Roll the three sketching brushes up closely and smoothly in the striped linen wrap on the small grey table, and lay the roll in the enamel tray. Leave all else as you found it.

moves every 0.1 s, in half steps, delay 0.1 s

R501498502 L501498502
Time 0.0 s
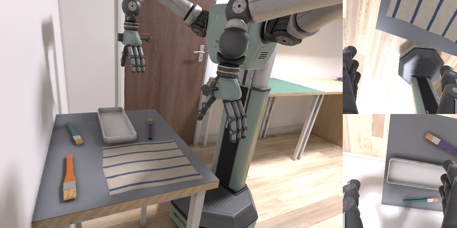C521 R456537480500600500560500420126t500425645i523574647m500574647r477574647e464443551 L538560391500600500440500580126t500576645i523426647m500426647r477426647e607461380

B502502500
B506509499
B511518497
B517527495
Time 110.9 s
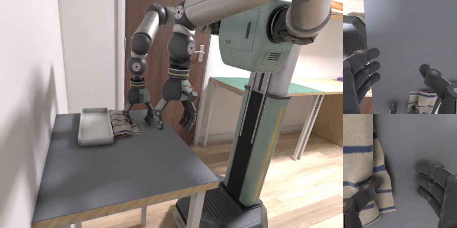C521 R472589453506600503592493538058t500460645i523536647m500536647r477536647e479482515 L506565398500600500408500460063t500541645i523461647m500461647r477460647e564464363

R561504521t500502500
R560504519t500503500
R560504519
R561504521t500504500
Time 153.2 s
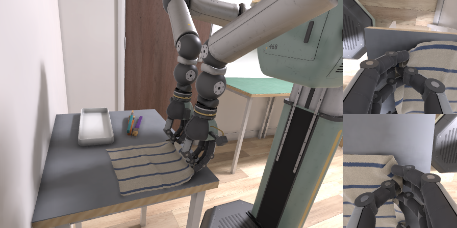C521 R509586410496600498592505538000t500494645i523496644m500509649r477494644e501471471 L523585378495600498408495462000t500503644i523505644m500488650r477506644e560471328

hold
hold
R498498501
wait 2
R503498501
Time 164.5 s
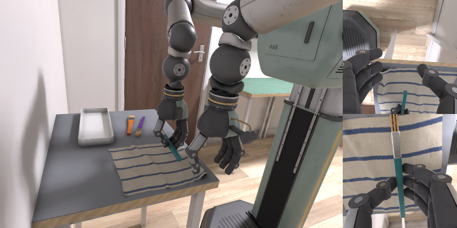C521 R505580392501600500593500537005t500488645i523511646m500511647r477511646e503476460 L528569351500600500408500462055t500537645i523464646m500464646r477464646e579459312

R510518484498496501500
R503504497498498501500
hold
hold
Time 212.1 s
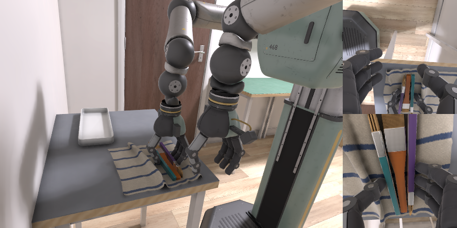C521 R502589386501600501591499540047t500468644i523533646m500533646r477532646e507481450 L528569351500600500408500462055t500537645i523464646m500464646r477464646e579459312

R504474505i500499500m500499500
R507476508
R515484522t500500501
R523492535
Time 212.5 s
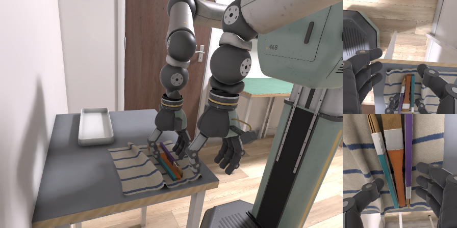C521 R503584386501600500591499540050t500465644i523533647m500533646r477533646e506478452 L528569351500600500408500462055t500537645i523464646m500464646r477464646e579459312

R527500533
R522502523
R512502511
R505500503
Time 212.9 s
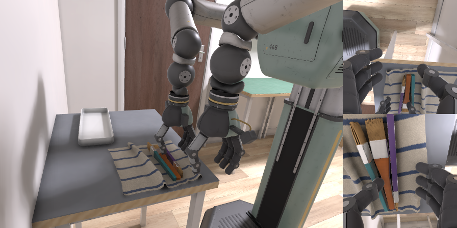C521 R508583392501600500592499540050t500465645i523533646m500533646r477533646e504478457 L528569351500600500408500462055t500537645i523464646m500464646r477464646e579459312

R503500501
hold
R498498501t500497499i500503500m500502500r500503500
R491494490t500496499i500504500m500504500r500504500
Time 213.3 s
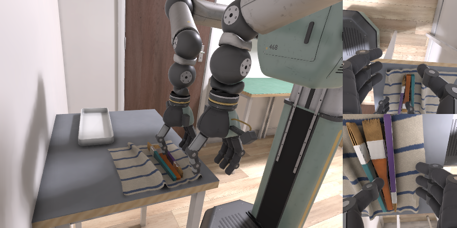C521 R508584392501600500591499540050t500465645i523533646m500533646r477533646e504478457 L528569351500600500408500462055t500537645i523464646m500464646r477464646e579459312

R483494480t500496500
R478496475t500498500
R478502477
R486510483
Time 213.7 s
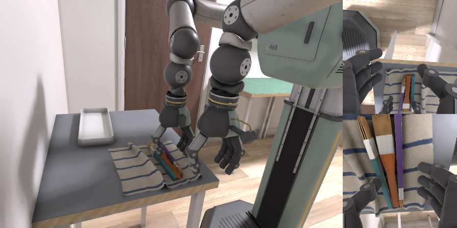C521 R505583389501600501591498540057t500462645i523536646m500537646r477536646e505478454 L528569351500600500408500462055t500537645i523464646m500464646r477464646e579459312

R496516493
R500518500
R501518502
R501514502
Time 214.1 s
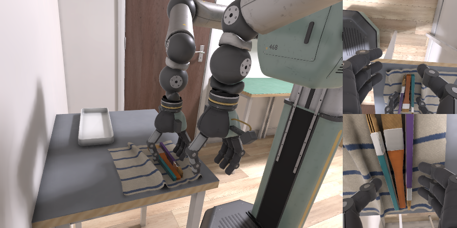C521 R503586386501600501591498540057t500462645i523537646m500537646r477537646e506480451 L528569351500600500408500462055t500537645i523464646m500464646r477464646e579459312

R501510502t500502500i500498500m500498500r500498500
R503504501t500505500i500495500m500495500r500495500
hold
R502496499t500505500i500495500m500495500r500495500
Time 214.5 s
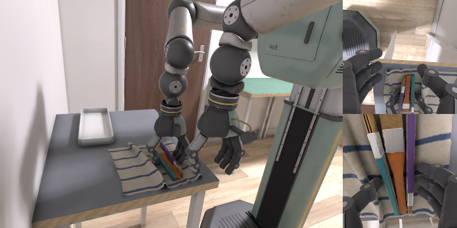C521 R503589386501600501591498540054t500463645i523535646m500535646r477535646e507482451 L528569351500600500408500462055t500537645i523464646m500464646r477464646e579459312

Rt500505500i500495500m500496500r500496500
Rt500505500i500495500m500496500r500496500
Rt500505500i500495500m500496500r500496500
Rt500505500i500495500m500496500r500496500
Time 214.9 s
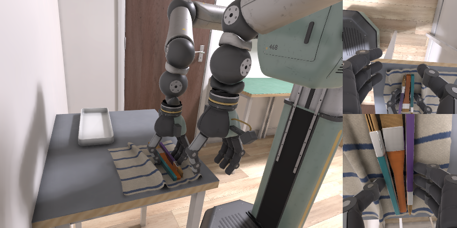C521 R503589385501600501591499540044t500468645i523529646m500530646r477530646e507482451 L528569351500600500408500462055t500537645i523464646m500464646r477464646e579459312

Rt500500501i500499500m500496500r500496500
Rt500499500i500501500m500496500r500496500
Ri500501500m500501500r500496500
Rt500505499i500498500m500501500r500501500
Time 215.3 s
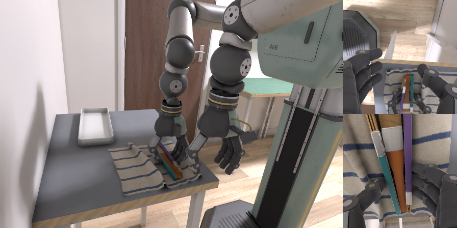C521 R503589385501600500591499540039t500470645i523527647m500526646r477526646e507482451 L528569351500600500408500462055t500537645i523464646m500464646r477464646e579459312

Rt500509498i500496499m500499500r500500499
Rt500512497i500494499m500495499r500497499
R503500503r500495499
R504504505i500494499m500495499r500495499
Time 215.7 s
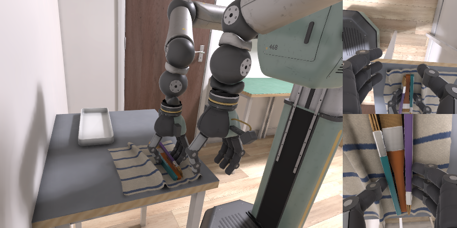C521 R503589385501600500591499540036t500472645i523527646m500526646r477526646e507482451 L528569351500600500408500462055t500537645i523464646m500464646r477464646e579459312

R508506506m500495499
R518506509
R525504513
R528504516e495498506
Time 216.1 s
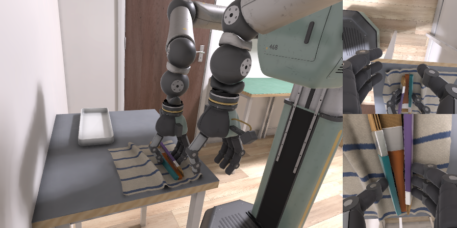C521 R504588386501600500591499540035t500473644i523526646m500525646r477525646e506482451 L528569351500600500408500462055t500537645i523464646m500464646r477464646e579459312

R528506515m500496499
R523506512
R518502511
R511494507
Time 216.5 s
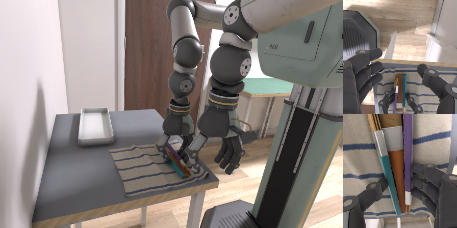C521 R509589388501600500591499540035t500473644i523526646m500525646r477525646e506481453 L528569351500600500408500462055t500537645i523464646m500464646r477464646e579459312

R504486505
R499480503t500503500i500498500m500499500r500499500
R498480501t500502500i500499500m500499500r500499500
Rt500502500i500498500m500498500r500499500
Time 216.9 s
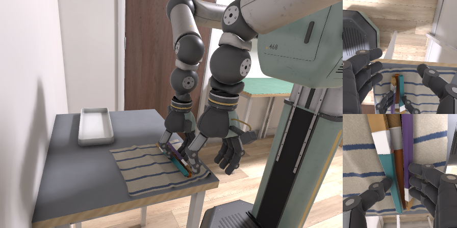C521 R510586389501600500591499540026t500478643i523522646m500523645r477522645e505480454 L528569351500600500408500462055t500537645i523464646m500464646r477464646e579459312

R501494502t500504499r500498500
Rt500499502i500499501m500500501r500500501
Rt500501502i500497501m500498501r500498501
Rt500501502i500496501m500497501r500497501
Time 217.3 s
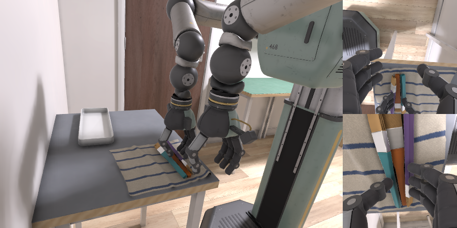C521 R509584388501600500591499540025t500479644i523521646m500522646r477521646e505479454 L528569351500600500408500462055t500537645i523464646m500464646r477464646e579459312

Rt500504500i500495500m500496500r500496500
Rt500505500i500494500m500495500r500496500
Rt500505500i500494500m500495500r500496500
Rt500505500i500494500m500495500r500496500
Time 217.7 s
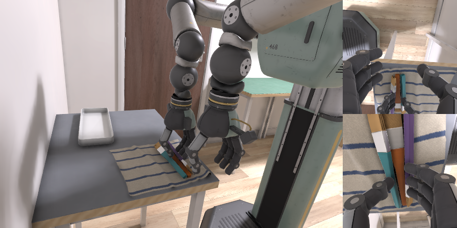C521 R509584388501600500591499540016t500483645i523515647m500517646r477517646e505479454 L528569351500600500408500462055t500537645i523464646m500464646r477464646e579459312

Rt500505500i500494500m500495500r500496500
Rt500505500i500494500m500495500r500496500
Rt500505500i500494499m500495500r500496500
Rt500505500m500495500r500496500
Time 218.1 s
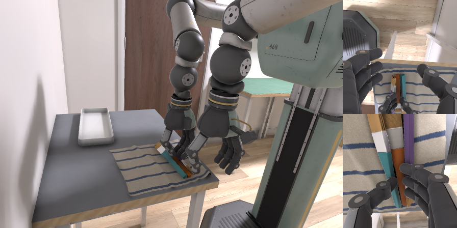C521 R509584388501600500591499540005t500488645i523508647m500511647r477513646e505479454 L528569351500600500408500462055t500537645i523464646m500464646r477464646e579459312

R501498502501500497500t500498500i500505500m500502500r500500501
R496492501505496490500t500493500i500510500m500506500r500505500
R493488498511494480500t500489500i500512500m500510500r500508500
R487488493513492475500t500489500i500511500m500510500r500510500
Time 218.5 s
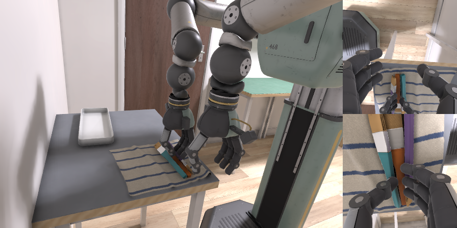C521 R509583388507600503590492542008t500487645i523512646m500512647r477513647e506479453 L528569351500600500408500462055t500537645i523464646m500464646r477464646e579459312

R486492490513492475500t500492500r500507500
R484496490515492472500
R486500490513492475500i500502500m500502500e555518414
R493506492506496486500e540514440
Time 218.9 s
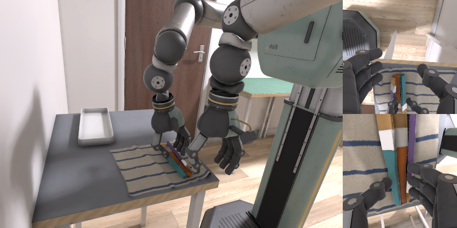C521 R506582386526595514584470545025t500478645i523521646m500521647r477521647e512481441 L528569351500600500408500462055t500537645i523464646m500464646r477464646e579459312

R497512499e518512476
R500518506e508512491
R504520507
hold
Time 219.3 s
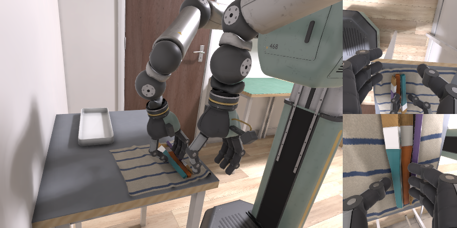C521 R505585385530594516582466546026t500477645i523521646m500521647r477521647e517483434 L528569351500600500408500462055t500537645i523464646m500464646r477464646e579459312

R503502501
hold
hold
R501498504
hold
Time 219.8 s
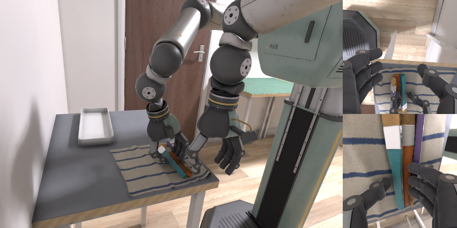C521 R505586385530594516582466545026t500477645i523521646m500521647r477521647e517484433 L528569351500600500408500462055t500537645i523464646m500464646r477464646e579459312

R501500504
R501504504
R499508504
R501506504
R503504503
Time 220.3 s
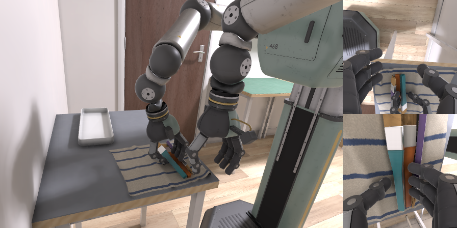C521 R505587385530594516582466545026t500477645i523521646m500521647r477521647e517484433 L528569351500600500408500462055t500537645i523464646m500464646r477464646e579458312

hold
Rt500499500
Rt500501500i500499500m500498500r500498500
Rt500504500i500495500m500495500r500495500
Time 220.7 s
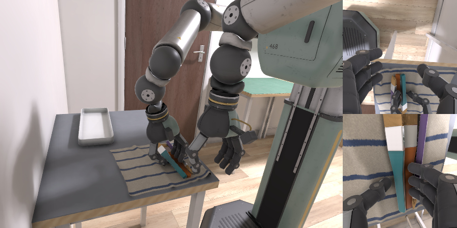C521 R505588385529594516582466546026t500478645i523521646m500521647r477521647e517485433 L528569351500600500408500462055t500537645i523464646m500464646r477464646e579458312

R501500504m500495500r500495500
R501500504t500504500i500495500m500495500r500495500
Rt500504500i500495500m500495500r500495500
Rt500504500i500495500m500495500r500495500
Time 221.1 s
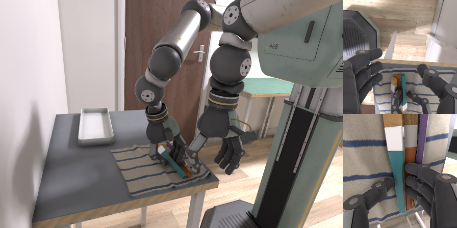C521 R505588385530594516582466545017t500481645i523517647m500516647r477517647e517485433 L528569351500600500408500462055t500537645i523464646m500464646r477464646e579459312

Rt500504500i500495500m500495500r500495500
Rt500499500i500500499m500495500r500495500
Rt500502499i500498499m500498499r500498499
Rt500506498i500496499m500497499r500497499
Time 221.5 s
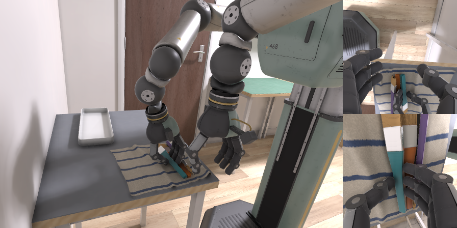C521 R505588385530594516582466545011t500483645i523514647m500512647r477512647e517485433 L528569351500600500408500462055t500537645i523464646m500464646r477464646e579458312

Rt500507498m500497498
hold
R503500501r500497499
hold
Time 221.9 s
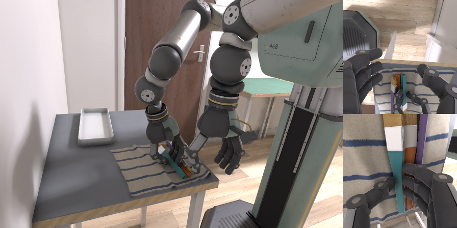C521 R505588385530594516582466545009t500485645i523513647m500511646r477511647e517485433 L528569351500600500408500462055t500537645i523464646m500464646r477464646e579458312

hold
R503500503
hold
hold
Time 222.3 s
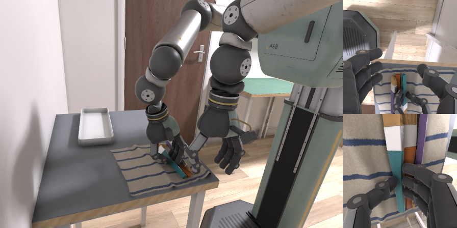C521 R505588385529594516582466545006t500487644i523512647m500511646r477511647e518485433 L528569351500600500408500462055t500537645i523464646m500464646r477464646e579459312

R503496503
R501490504
R504482505i500497499m500498500
R510480505t500502499
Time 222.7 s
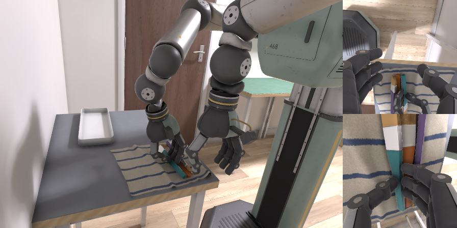C521 R505587385529594516582466545003t500488643i523511646m500509645r477509646e517484433 L528569351500600500408500462055t500537645i523464646m500464646r477464646e579459312

R518484511500506500500t500503499i500498499m500498500r500498499
R523490514500510500500t500497502i500500501m500501501r500500501
Rt500500502i500497501m500498501r500497501
R506498505t500501502m500497501r500497501
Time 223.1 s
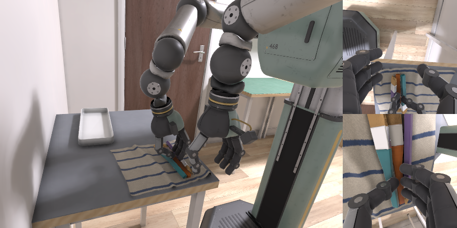C521 R508584387530594515584466542002t500489644i523509646m500509646r477508646e514482437 L528569351500600500408500462055t500537645i523464646m500464646r477464646e579458312

Rt500503501i500495500m500495500r500496500
Rt500504500
R506498505t500502499i500499499m500499499
R510500505t500505498i500498499m500496499r500497499
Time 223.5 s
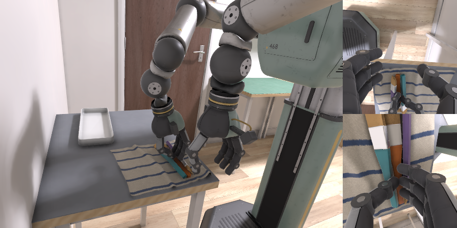C521 R508584386530594515584466542000t500491645i523505647m500506647r477505647e514482438 L528569351500600500408500462055t500537645i523464646m500464646r477464646e579458312

R508500506500502500500t500504499m500497499
Rt500503499i500499500
R503498503
Rm500496499
hold
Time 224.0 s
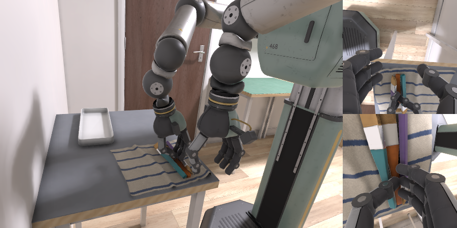C521 R510584387530594515585466541000t500492645i523503646m500506647r477502646e513482439 L528569351500600500408500462055t500537645i523464646m500464646r477464646e579458312

hold
Rt500503499
R501498504
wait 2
R502490506496500508500
R503480510492500515500t500498499i500504501m500501499r500505501
R503480516489500518500t500485501i500518502m500513500r500519502
R504488520489500518500t500475500i500530501m500527499r500526501
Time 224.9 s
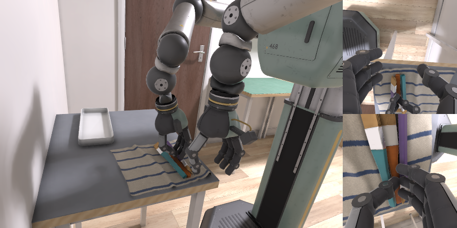C521 R510583388525596513586472542000t500491645i523504646m500506647r477503646e510479443 L528569351500600500408500462055t500537645i523464646m500464646r477464646e579458312

R503496522491500518500t500473500i500524500m500523500r500528500
R503502524491500519500i500518499m500520499r500520499
R503504524491500519500
R503504524491500518500
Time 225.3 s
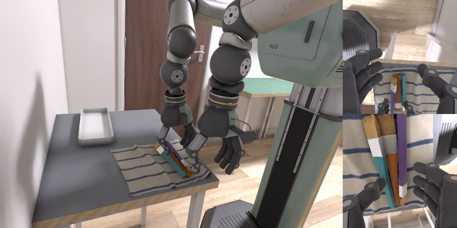C521 R510582392511599506589487543047t500466645i523532647m500531647r477532647e506476454 L528569351500600500408500462055t500537645i523464646m500464646r477464646e579459312

R505510522491500518500
R505514515489500518500i500501500
R504516511489500518500
R502516506491500518500
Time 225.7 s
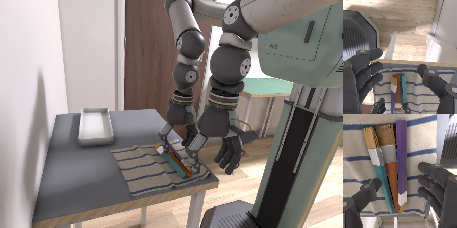C521 R510584396497600498590503544058t500462645i523536647m500537646r477537647e503476460 L528569351500600500408500462055t500537645i523464646m500464646r477464646e579459312

R503514503
R503512503499500504500
R501510502
R501508502
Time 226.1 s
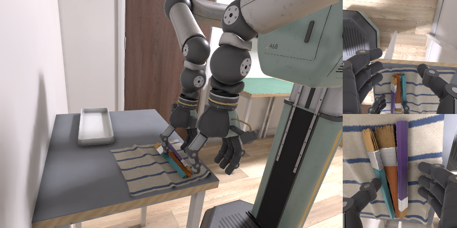C521 R510587396489599495589512543058t500461645i523536647m500537646r477537647e503477461 L528569351500600500408500462055t500537645i523464646m500464646r477464646e579459312

hold
hold
hold
hold
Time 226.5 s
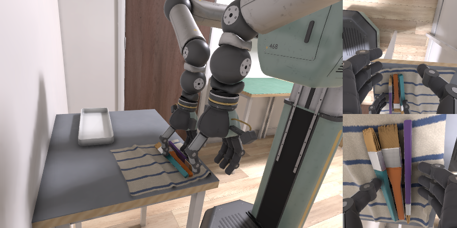C521 R510589396489599495589512543058t500461645i523536647m500537646r477537647e503478461 L528569351500600500408500462055t500537645i523464646m500464646r477464646e579459312

hold
R502498499
hold
hold
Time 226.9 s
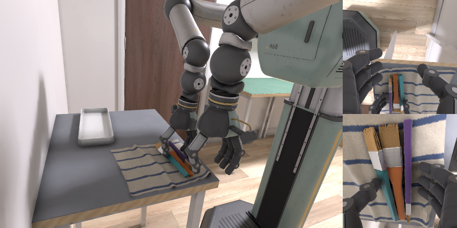C521 R510589396489599495589512543058t500461645i523536647m500537646r477537647e503478460 L528569351500600500408500462055t500537645i523464646m500464646r477464646e579459312

hold
R501492502
R501486502
R506486505
R511490507
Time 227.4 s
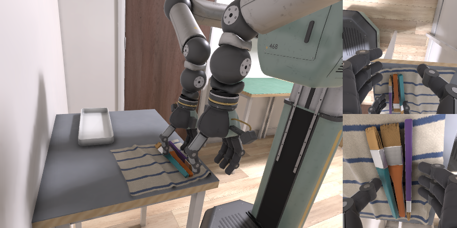C521 R510587396489599495589512543058t500461645i523536647m500537646r477537647e503477461 L528569351500600500408500462055t500537645i523464646m500464646r477464646e579459312

R511494507
R508500506
hold
hold
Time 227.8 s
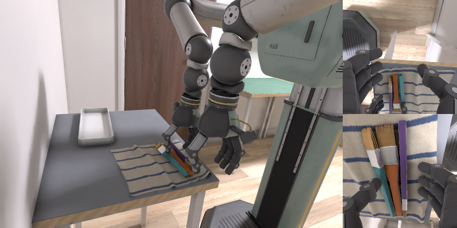C521 R512586397489599495589512543058t500461645i523536647m500537646r477537647e503477461 L528569351500600500408500462055t500537645i523464646m500464646r477464646e579459312

hold
R503500501
R503504501
R500508500
R498508501
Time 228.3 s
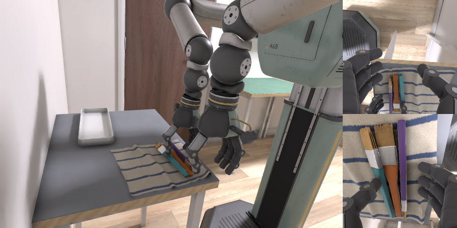C521 R512587397489599495589512543058t500461645i523536647m500537646r477537647e503477461 L528569351500600500408500462055t500537645i523464646m500464646r477464646e579459312

R496508501
R496508499
R496508499
R501498502
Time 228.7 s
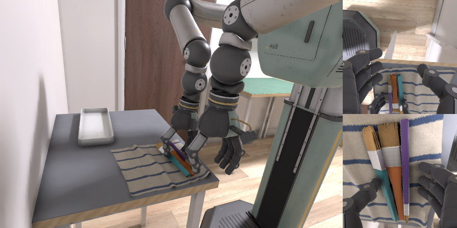C521 R511589396489599495589512543058t500461645i523537647m500537646r477537646e503479460 L528569351500600500408500462055t500537645i523464646m500464646r477464646e579459312

hold
hold
hold
hold
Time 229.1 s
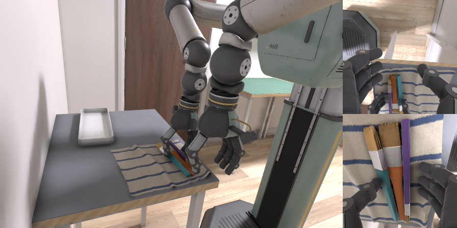C521 R511589396489599495589512543058t500461645i523537647m500537646r477537646e503479461 L528569351500600500408500462055t500537645i523464646m500464646r477464646e579459312

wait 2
R498498501
R495496497
R490496495
R487496493
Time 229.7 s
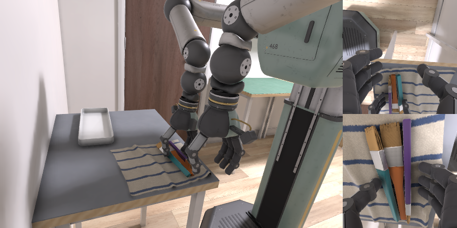C521 R510589396489599495589512543058t500461645i523537647m500537646r477537646e503479460 L528569351500600500408500462055t500537645i523464646m500464646r477464646e579459312

R488498495
R486498496
R486500496
R487500493
